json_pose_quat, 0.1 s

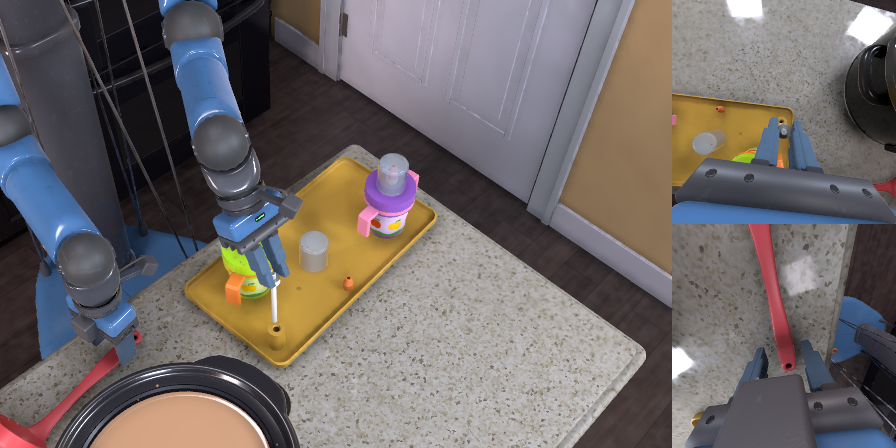R 501 -296 37, 0 0 -100, -99 -15 0, 50. L 659 -96 187, 43 0 -90, 0 -100 0, 18. Base. Camera 1183 -583 1157, -41 49 -77, 73 68 4
{"right": {"position": [0.501, -0.296, 0.037], "rotation": [0.001, -0.758, 0.653, 0.001], "gripper": 0.050}, "left": {"position": [0.659, -0.096, 0.187], "rotation": [0.001, 0.976, -0.001, 0.219], "gripper": 0.018}, "base": [0.000, 0.000, 0.000]}

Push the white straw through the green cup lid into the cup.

{"right": {"position": [0.500, -0.296, 0.037]}, "left": {"position": [0.635, -0.086, 0.222], "rotation": [0.000, 0.976, 0.003, 0.219], "gripper": 0.000}}
